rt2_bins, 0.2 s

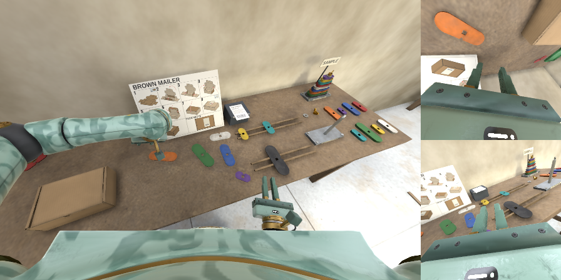R 293 -205 144, 99 -15 -9, -15 -99 -1, 17. L 448 264 159, 25 52 -82, -36 83 42, 36. Base. Head 0 54. Camera 125 -1 629, 58 0 -81, 0 -100 0

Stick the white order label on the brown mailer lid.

0 128 128 128 128 128 128 216 128 128 128 128 128 128 171 134 87 115 128 128
